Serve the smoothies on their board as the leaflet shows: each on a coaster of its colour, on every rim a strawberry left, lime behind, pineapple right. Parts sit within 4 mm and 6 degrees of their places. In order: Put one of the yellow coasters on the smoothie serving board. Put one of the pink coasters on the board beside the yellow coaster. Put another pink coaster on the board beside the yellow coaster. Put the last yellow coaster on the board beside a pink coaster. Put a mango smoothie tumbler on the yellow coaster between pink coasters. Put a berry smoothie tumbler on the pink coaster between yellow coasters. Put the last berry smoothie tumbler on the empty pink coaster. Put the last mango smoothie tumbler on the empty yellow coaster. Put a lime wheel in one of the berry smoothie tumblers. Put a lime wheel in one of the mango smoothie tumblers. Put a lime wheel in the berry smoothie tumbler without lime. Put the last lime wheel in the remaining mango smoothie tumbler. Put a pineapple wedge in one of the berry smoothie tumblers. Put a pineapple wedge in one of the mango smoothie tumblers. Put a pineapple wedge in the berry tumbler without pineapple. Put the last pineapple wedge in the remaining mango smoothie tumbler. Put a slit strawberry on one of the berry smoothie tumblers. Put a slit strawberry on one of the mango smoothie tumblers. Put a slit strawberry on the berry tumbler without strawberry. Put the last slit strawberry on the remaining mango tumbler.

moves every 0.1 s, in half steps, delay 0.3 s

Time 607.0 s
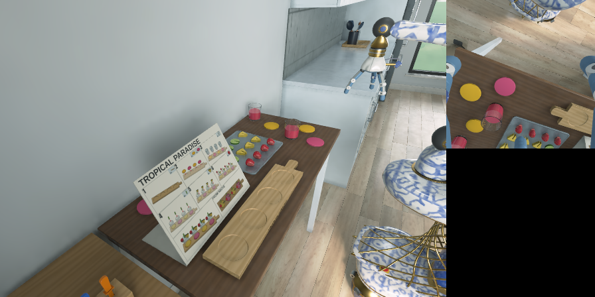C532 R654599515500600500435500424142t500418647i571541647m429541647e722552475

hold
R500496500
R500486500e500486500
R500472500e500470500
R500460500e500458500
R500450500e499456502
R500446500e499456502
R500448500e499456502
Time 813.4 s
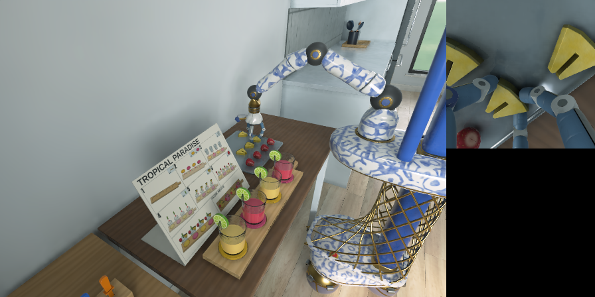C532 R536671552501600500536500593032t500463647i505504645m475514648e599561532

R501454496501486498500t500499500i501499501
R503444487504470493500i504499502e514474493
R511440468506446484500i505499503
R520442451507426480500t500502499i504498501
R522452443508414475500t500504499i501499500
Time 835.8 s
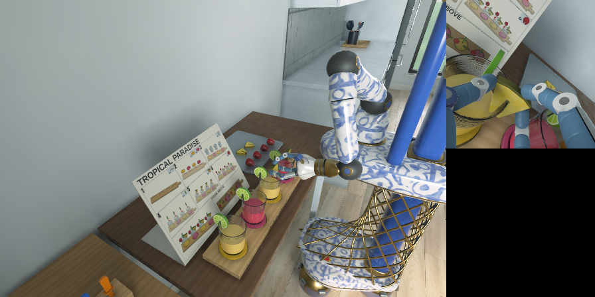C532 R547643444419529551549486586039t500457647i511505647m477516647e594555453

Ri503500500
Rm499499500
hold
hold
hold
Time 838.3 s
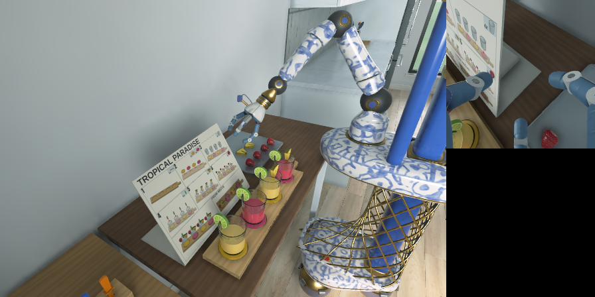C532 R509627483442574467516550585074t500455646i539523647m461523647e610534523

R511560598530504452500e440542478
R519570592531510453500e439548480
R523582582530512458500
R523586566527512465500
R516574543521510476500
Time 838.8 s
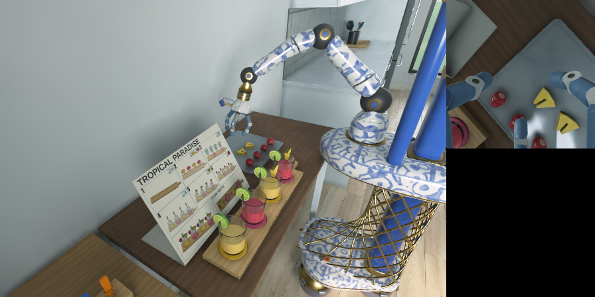C532 R510641510481597483531522593074t500455646i539523647m461523647e596545521

R509556521516508484500
R503532505
hold
hold
hold
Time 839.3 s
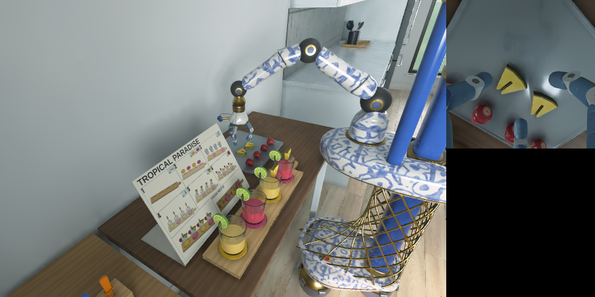C532 R514657521500600499540501592074t500455646i539523647m461523647e585555517

hold
hold
Ri492495501m509494500
Ri495497502
Ri495497502
Ri494497502
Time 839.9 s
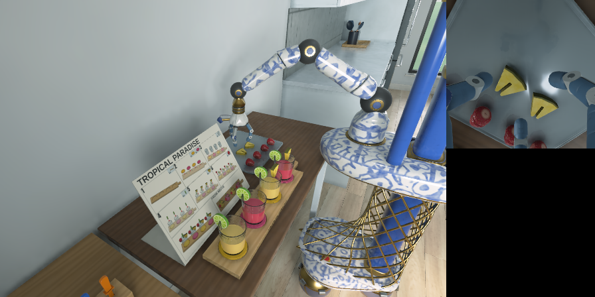C532 R514657521500600500540500592074t500455646i539522647m461523647e585555517

R502500501i493496501
Ri492496500
R500500500i491495499
Ri491495499
Ri491495499
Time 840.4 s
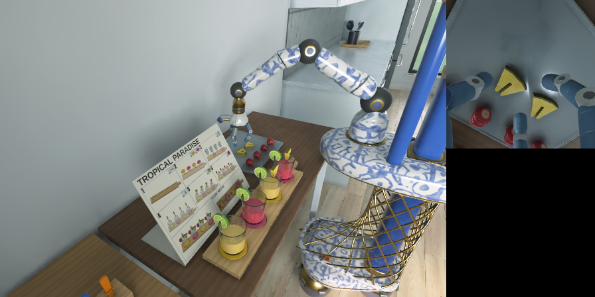C532 R514657521500600500540500592060t500455646i530517650m470517647e585555517

Ri491495499
Ri491495498
hold
R500502500
R503522500500504500500
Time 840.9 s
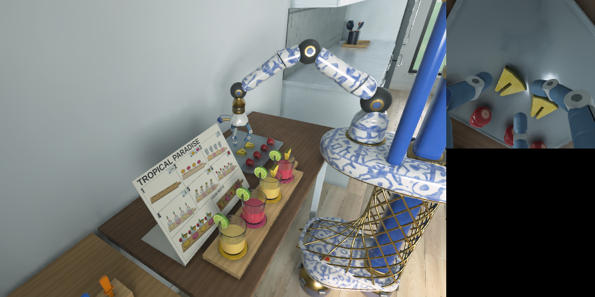C532 R514657521500600500540500592050t500455646i517510648m470517647e585555517

R506542500500508500500
R506552500
R504550498500504500500
R503540500
R500526500
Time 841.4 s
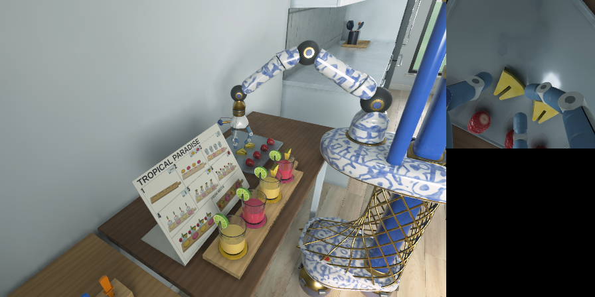C532 R515663521500600500543500590047t500455646i512507647m470517647e583558517

R500512500
hold
hold
Rm501500500
Rt500507500i493496499m499501500
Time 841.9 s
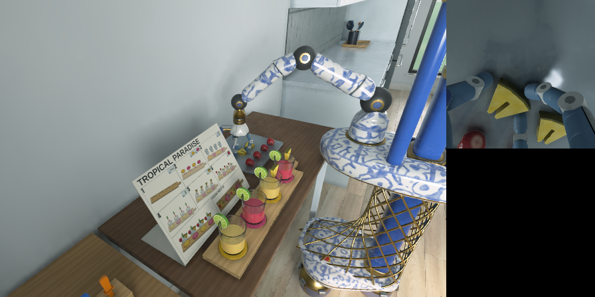C532 R515671521500600500544500590046t500455646i512507647m470517647e582561517

Rm508496500
hold
Rm508495500
Ri498499499m508495499
Rt500502500i497499498m509494499
Rt500504500i496498497m509494498
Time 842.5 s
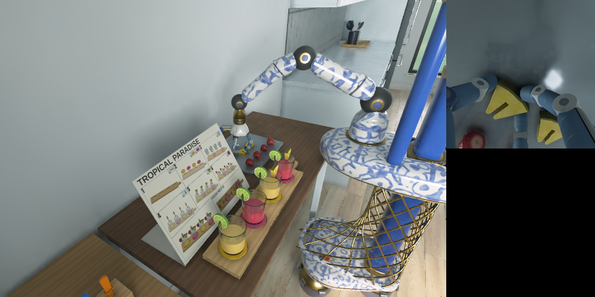C532 R515671521500600500544500590035t500461647i507504646m475515647e582561517

Rt500505500i494499496m510493497
Rt500507499i492499495m511493495
Rt500508499i491499496m510493496
Rt500509498i489499496m509493496
hold
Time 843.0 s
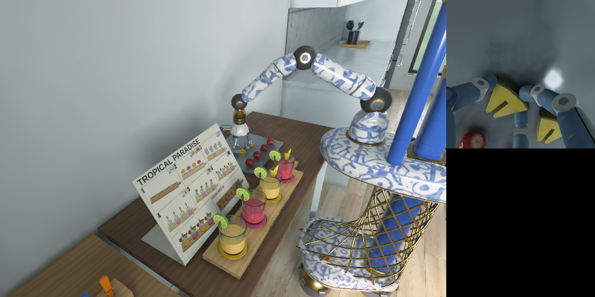C532 R515670521500600500544500590033t500461647i507503646m478513648e582561517

hold
R500488500
R500474500
R501454496499498504500
R503438490495496509500e532456509
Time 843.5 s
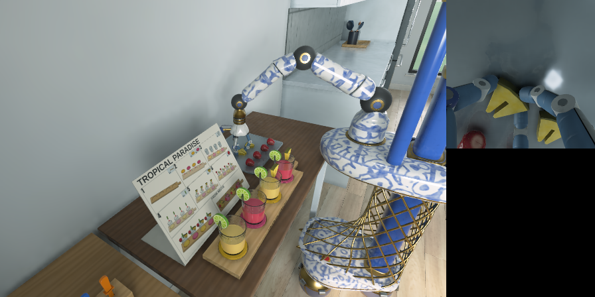C532 R515670521500600500544500590032t500463647i506504646m477514648e582561517

R507420470490490518500e551434514
R511406449484484528500
R517402430479480537500
R519404422478480544500
R519414419480482549500
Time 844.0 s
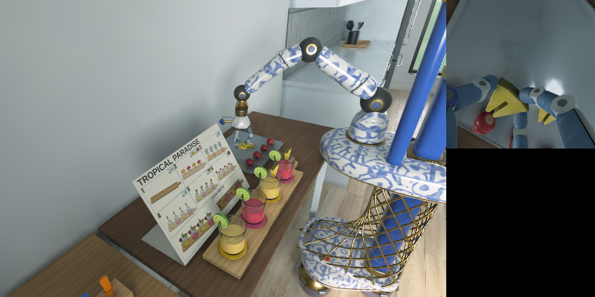C532 R516655516491599495539509592032t500463647i505504646m476513648e593547519

R517424418480486551500
R517434418482490555500
R518442416488494558500
R519450409494502557500
R520458399500510555500
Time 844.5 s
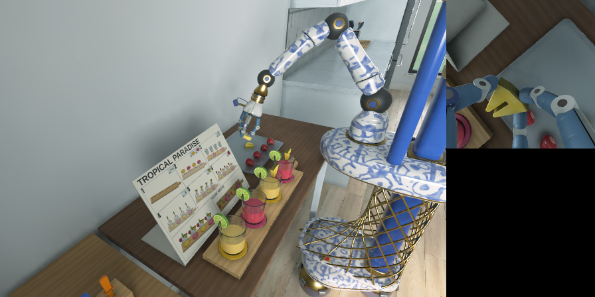C532 R519633495453585475515535592032t500463647i505504646m476513648e615531522

R519470391509518552500
R519478388517524545500
R518486389526530538500
R519496391534536528500
R521506382541538519500
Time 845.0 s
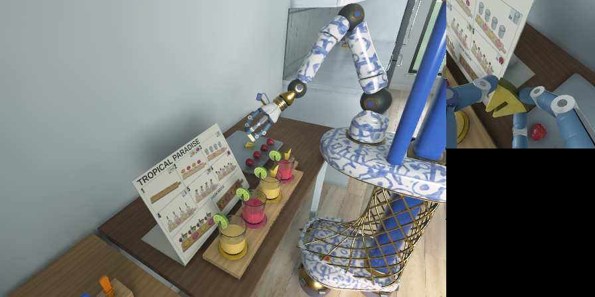C532 R523621470418553481503538593032t500463647i505504646m476513648e618525508

R523514373545540512500
R524522366546538505500
R524528366543534499500
R518536376537528497500
R511540391529522496500
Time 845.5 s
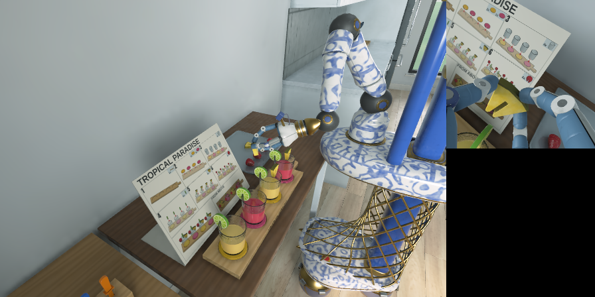C532 R528620441409535522527509596031t500463647i505504646m476513648e597539475

R501538425523514498500
R492534459514508499500
R490522487508504499500
R494510498503500500500
hold
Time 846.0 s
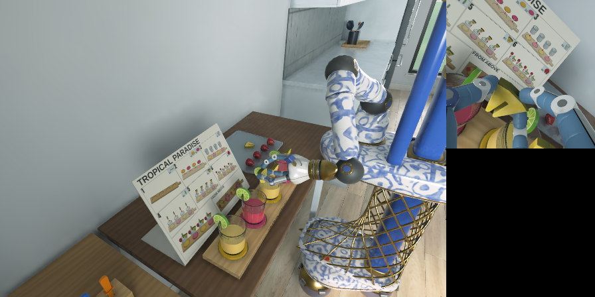C532 R531629416418527550546482587032t500463647i505504646m476513648e592563447

hold
R495508503502498494500
R490518502506496487500
R492522504505496488500
R497520500
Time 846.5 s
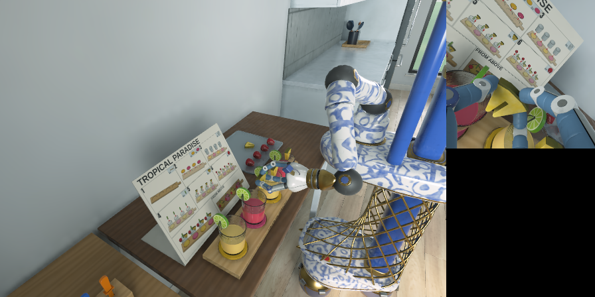C532 R530631415418527551547480586032t500463647i505504646m476513648e592565446

R500520500
R498520499
R498524499
R500526500e491524495
R500524500
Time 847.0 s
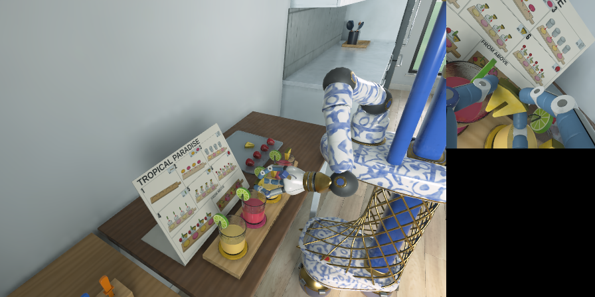C532 R529637415419530550544475586032t500463647i505504646m476513648e590567446

R500518500
hold
hold
Rt500499499i501498499m509494496
R500502500t500498499m507495497
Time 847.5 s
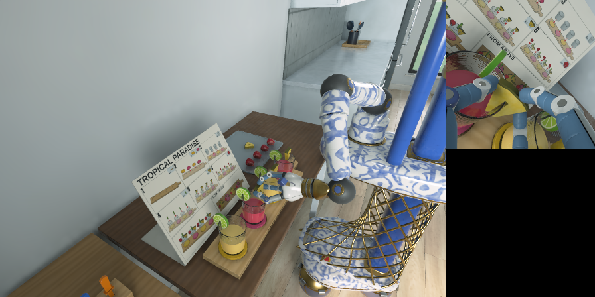C532 R528642415419530550544475586031t500463647i505504646m476513648e589571445

Rt500489499i506502500m491505500
Rt500484499i505505500m491505501
Rt500485499i503508499m490506501
Rt500498500i504506499m492505500
Rt500506501i505503501m497502499
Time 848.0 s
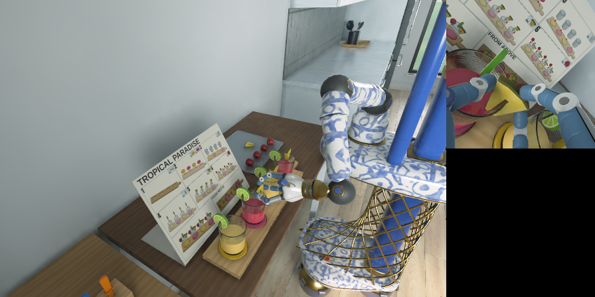C532 R528643415419530550544475586040t500456646i509504646m475514647e589572445

Rt500508501
hold
Rt500503500
Ri501499500m501500500
Rt500501500
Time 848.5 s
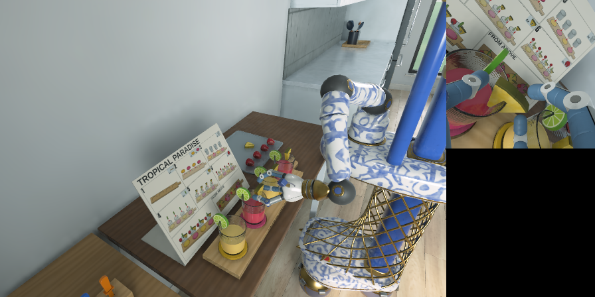C532 R528643415419530550544475586053t500453646i515510646m467519647e589572445

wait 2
R511488493t500503500i520512500m496502499
R522476487t500501500i522513500m494503499
R526460485m494503500
R521452491497500500500t500499500
R502444513490496502500
R478442539485492506500
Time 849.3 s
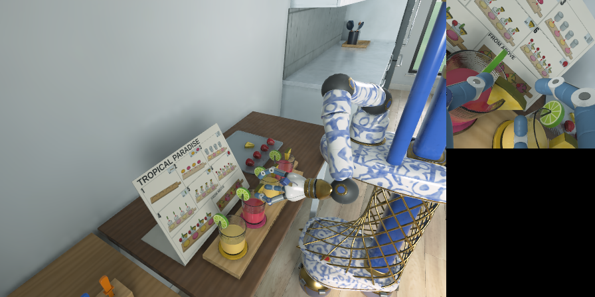C532 R531639413419530550544475586066t500457647i533519647m464521646e591569445

R450444568478488508500
R438446586472484508500
R432450599469480508500
R434456606468474507500
R438462610466470506500e536428635
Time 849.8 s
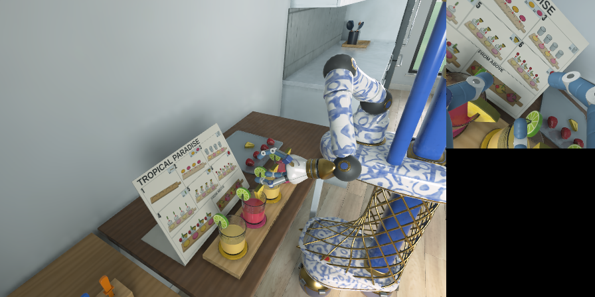C532 R526625421414533540538488592073t500456646i538522646m461522647e592551461

R446466617465466504500
R452474622467460499500
R461482627472456492500
R474494630479454485500
R483504632487456476500
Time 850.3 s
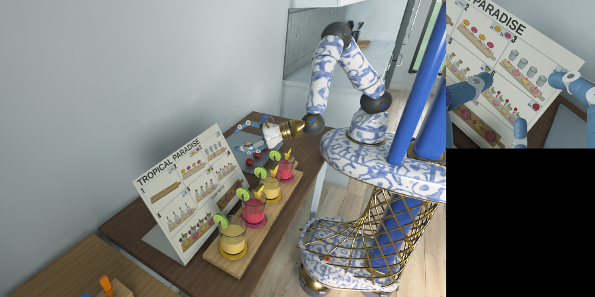C532 R510615449406535506513518597073t500456647i538522646m461522647e601533495

R493514633496460465500
R498520629504466459500
R506528623510476454500
R511536611514484449500
R517544598515492448500
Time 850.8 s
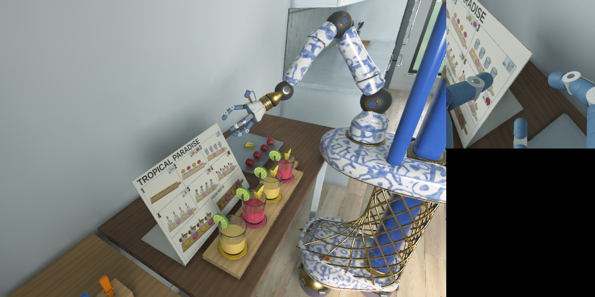C532 R505617480421553469484531594073t500456647i538522646m461522647e614535529

R522548592518498447500
R526556590523504448500
R529562590525508448500
R533570588523512451500
R534576586522514456500
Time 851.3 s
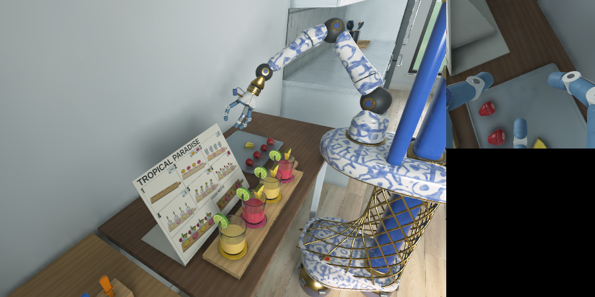C532 R511629508455585473488525596073t500456647i538522646m461522647e611540533

R534582578521514463500
R530580564519512469500e450546500
R521568544515510476500e460542501
R511552525511508483500
R502530510
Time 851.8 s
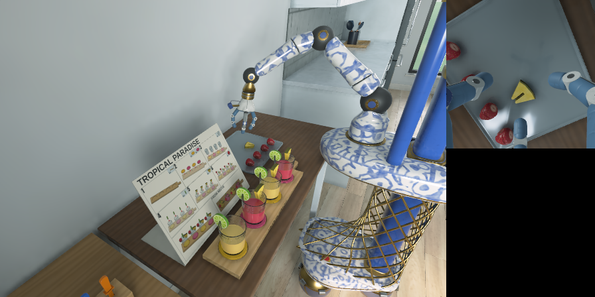C532 R521648531490599493506508600073t500456647i538522646m461522647e598549532

hold
hold
hold
hold
hold
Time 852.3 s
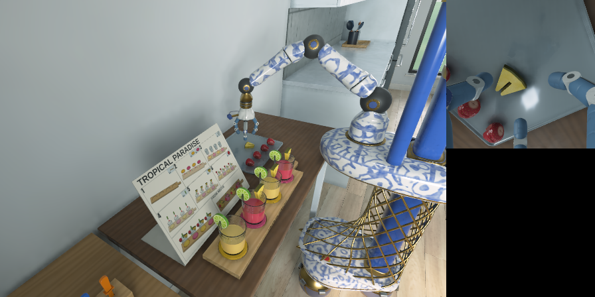C532 R524657536500600499511501599073t500456647i538522646m461522647e594553531

Rt500499500i493496501m509495500
Ri495497502
Ri495497502
Ri495497502
Ri494496501
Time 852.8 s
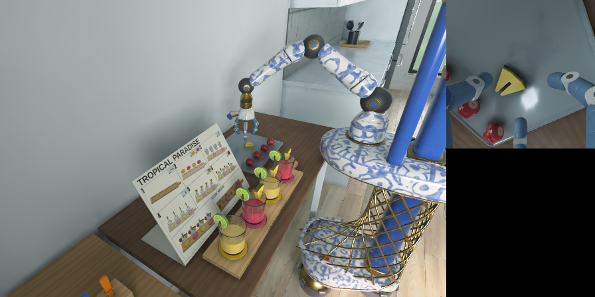C532 R524657536500600500511500599067t500455647i535520647m467519647e594553531

Ri493496501
Ri492495500
Ri491495499
Ri491495499
Ri491495498
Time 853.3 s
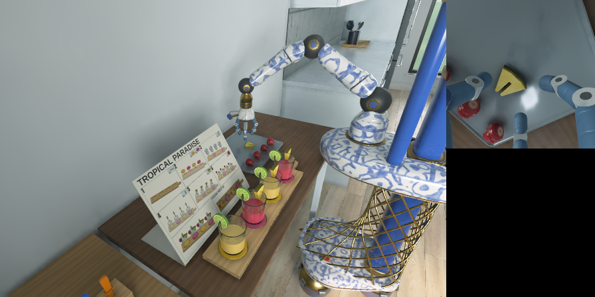C532 R524657536500600500511500599058t500455646i527515649m470517647e594553531

Ri491495498
Ri493496498
R500504500
R503522500500498500500
R504542498
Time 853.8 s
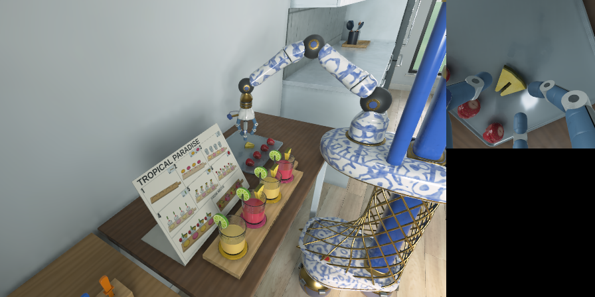C532 R524657536500600500511500599048t500455646i514508647m470517647e594553531

R503552497501498498500
R501550498
R500540500
R503528500
R503514500
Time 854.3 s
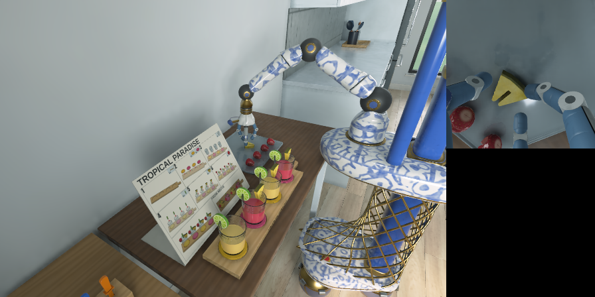C532 R524667536501600500509500600047t500455646i512507647m470517647e591558531

hold
hold
Rt500508500i493496499m507496500
Rm508496500
Rt500506500m507496501
Rm507496500
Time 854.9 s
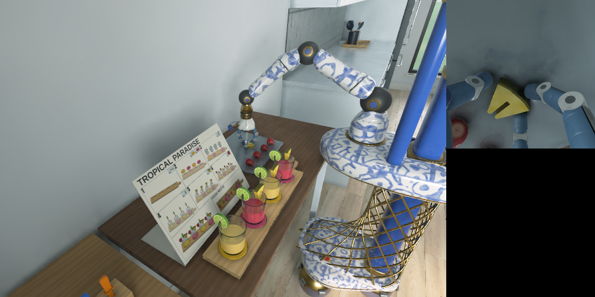C532 R525671536501600500509500600046t500455646i512507647m470517647e590560532

Rt500502500i496498498m508496500
Rt500503500i494497497m510495498
Rt500505500i492497496m511494496
Rt500506499i490497494
Rt500507499i488497494m509495496
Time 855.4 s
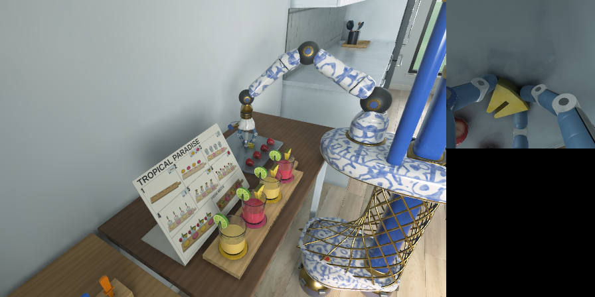C532 R525670536501600500509500600034t500461647i508504646m477513648e590559532

Rt500508497i487497492m507495496
hold
hold
R500488500
R500474500500498500500
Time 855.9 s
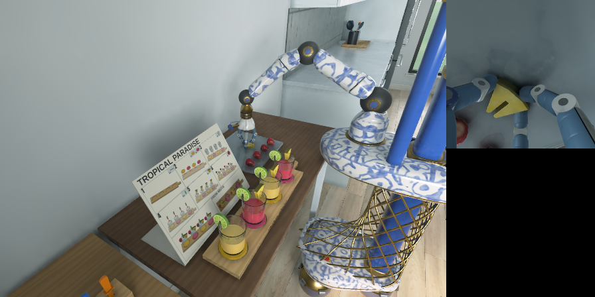C532 R525671536501600500509500600032t500462647i506504646m477513647e590560532

R500454497501486498500
R501440493504472495500
R505426481508448491500e515470489
R509420471510428485500
R511424468510416482500
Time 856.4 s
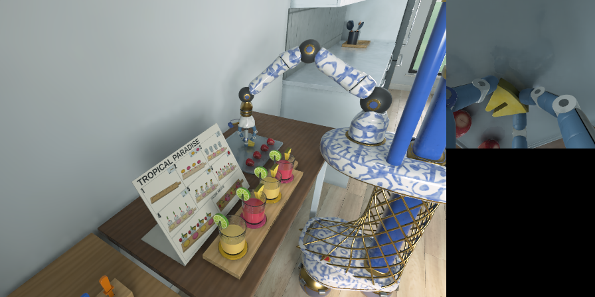C532 R525664535501600501503499600032t500463646i504504644m475513647e592555530

R511432465510412479500
R510440467511412478500
R510448467511412475500
R510454469511414475500
R509458471509414474500e498490480
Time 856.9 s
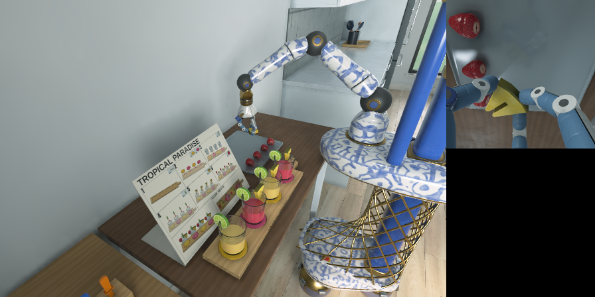C532 R528645528510599514439495579032t500463646i504504644m475513647e595548524

R510460472510414472500e499492483
R510466472512416471500
R510468469511416468500
R510468472511418468500
R510470472513418466500
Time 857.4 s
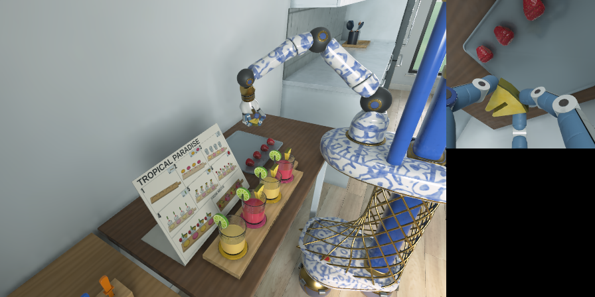C532 R530634521514593533401510512032t500463646i504504644m475513647e595544519

R510474472514418465500e504490483
R512476471515420463500e504490483
R515476470517420462500e507488482
R513478469518422463500e507486480
R513480469519422461500e508486481
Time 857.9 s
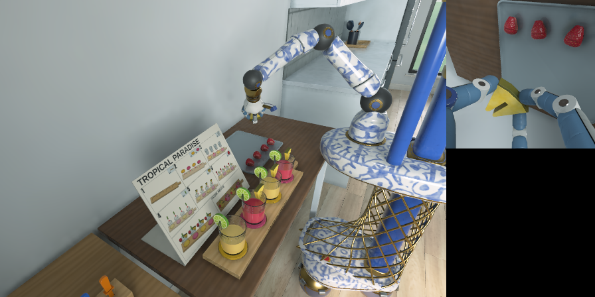C532 R533626514508585552426540446032t500463646i504504644m475513647e596541513

R513482466522424458500e507488480
R516484466525424458500e507488480
R516484466528426458500e510488479
R517486464529426459500e510488479
R517488462530428458500
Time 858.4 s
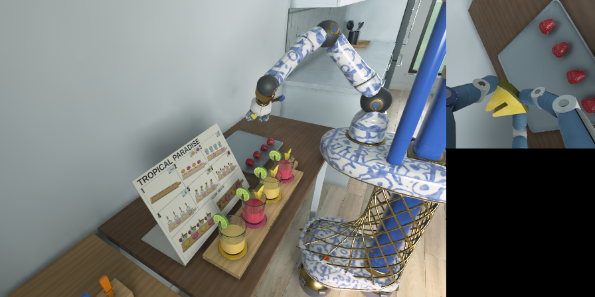C532 R536620507494574567494567426032t500463646i504504644m475513647e598537508

R517490462533430457500
R518492460539432457500
R519494459540432458500
R522496456543434458500
R523496454545434459500e502496479
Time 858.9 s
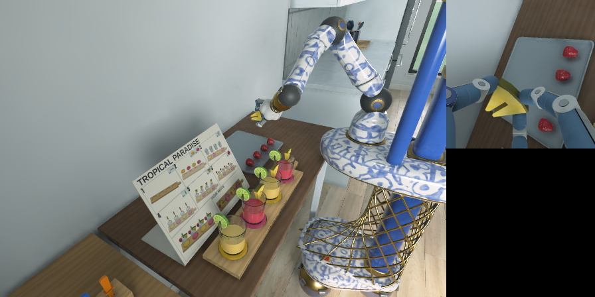C532 R540617497471560575561572466032t500463646i504504644m475513647e601534502

R524498450549436460500
R525500445551438462500
R527498437554440464500
R530498431557440467500
R532504425557444470500e486514452
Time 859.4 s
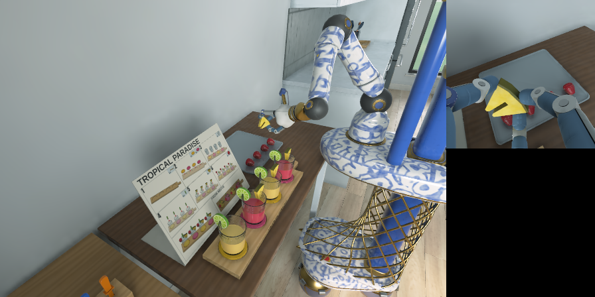C532 R545615485445544572583543537032t500463646i504504644m475513647e601533495

R533512423556450474500e485518440
R526522441545462481500e491516440
R517528464530474489500e489518454
R506520487515488494500e491512477
Re495504493
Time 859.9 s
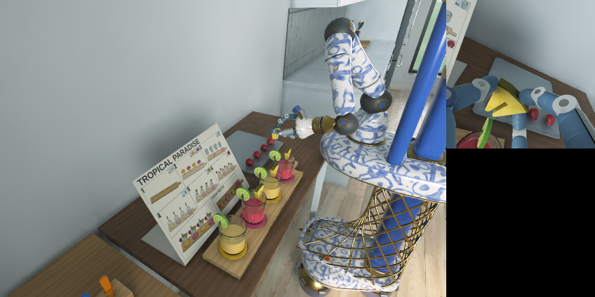C532 R552616466423529557556491582032t500463646i504504644m475513647e599536481

R502500501498500499500
hold
hold
R500500500500500500500
B500503500
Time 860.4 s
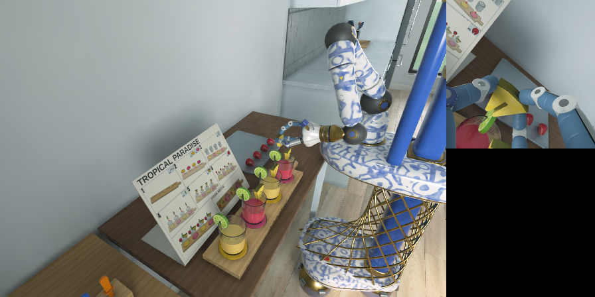C532 R553620463419527553549480585032t500463646i504504644m475513647e598538478

B500507500
B499513500
B498518500
B498523500
B498527500
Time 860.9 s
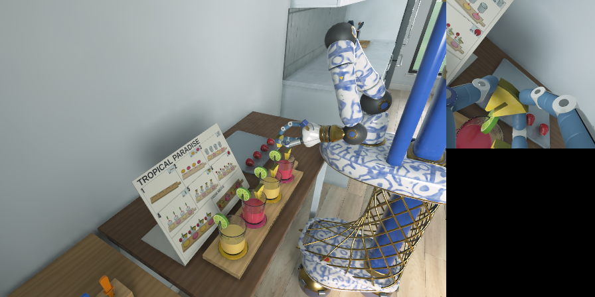C532 R552620460419527553549480585032t500463646i504504644m475513647e597538476

B497531500
B496535501
B496539501
B497542500
B496544500
